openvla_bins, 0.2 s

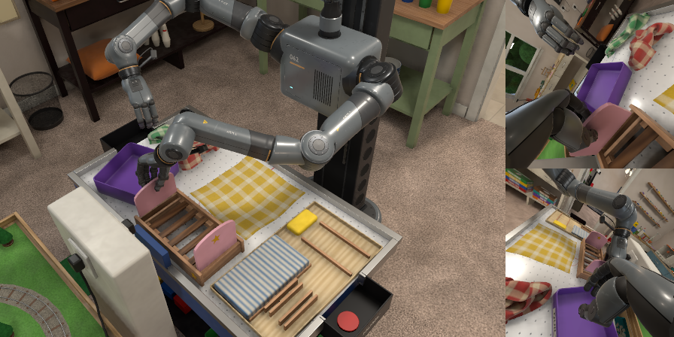R -317 -154 1435, 5 72 69, 41 62 -67, 24, tips 17 26 123, 25 67 125, 6 67 124, -14 67 121. L -276 46 1321, -17 84 52, 67 48 -56, 3, tips 17 -38 123, 24 -58 124, 6 -57 124, -13 -55 121. Base. Camera 1070, -4 -72 -69

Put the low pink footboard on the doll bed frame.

128 128 128 128 128 128 64 128 128 128 128 128 128 128 128 128 128 128 128 128 129 130 126 130 129 0 128 128 128 128 128 128 128 128 128 128 128 128 128 128 128
